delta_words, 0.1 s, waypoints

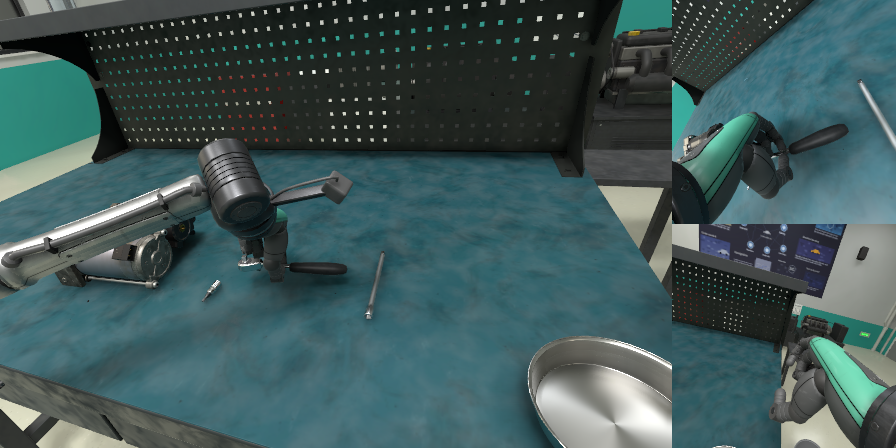R 308 134 239, -20 78 59, 47 -45 76, 23, tips 17 20 106, 16 74 107, 6 44 74, -10 40 66, -21 39 60. L -116 324 415, -4 100 -1, 11 0 -99, 0, tips 16 -36 106, 19 -54 107, 6 -44 63, -10 -41 57, -22 -40 52. Head 19 13. Camera 1156, -5 51 86, 99 10 0

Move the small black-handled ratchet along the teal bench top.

R right 0 close 1t500500500i500500500m500500499r500500499l500500500 L right 87 up 2 near 15 cw 14t504487492i503513492m500500499r500499499l500500500 E500500
